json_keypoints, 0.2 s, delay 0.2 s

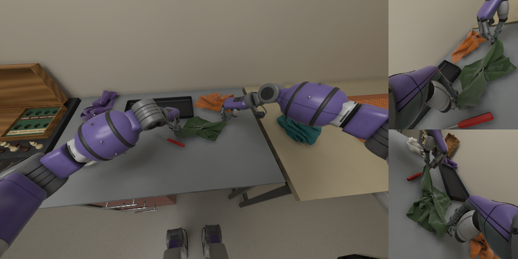R 531 -196 862, 4 6 -100, 57 82 7, 0, tips 17 46 121, 23 56 126, 6 51 123, -10 43 56. L 484 50 877, 0 0 -100, -94 34 0, 0, tips 14 -41 124, 25 -48 125, 2 -49 125, -10 -43 56. Base. Head -5 55. Camera 143 -6 1342, 57 -5 -82, -9 -100 0
{"right": {"points": [526.0, -203.0, 982.2, 525.0, -204.0, 861.8, 536.4, -187.6, 863.2], "thumb": [16.7, 46.4, 121.1], "index": [23.3, 56.5, 125.7], "middle": [6.0, 51.4, 123.2], "ring": [-10.0, 43.0, 55.8]}, "left": {"points": [484.6, 50.2, 997.1, 475.1, 53.4, 877.1, 493.9, 46.6, 877.1], "thumb": [13.6, -40.6, 124.1], "index": [25.2, -48.0, 125.0], "middle": [1.8, -48.7, 125.3], "ring": [-9.9, -42.8, 55.9]}, "base": [0.0, 0.0, 0.000], "head": [-0.086, 0.958]}

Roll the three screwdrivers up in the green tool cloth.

{"right": {"points": [526.0, -203.0, 982.2, 525.0, -204.1, 861.8, 536.4, -187.7, 863.2], "thumb": [17.8, 64.5, 112.0], "index": [20.5, 41.5, 119.5], "middle": [5.5, 43.7, 118.8]}, "left": {"points": [459.7, 32.9, 997.5, 450.3, 36.3, 877.5, 468.9, 29.1, 877.5], "thumb": [17.4, -62.7, 114.7], "index": [20.4, -38.1, 120.3], "middle": [4.8, -38.8, 120.0], "ring": [-10.7, -42.3, 56.3]}}
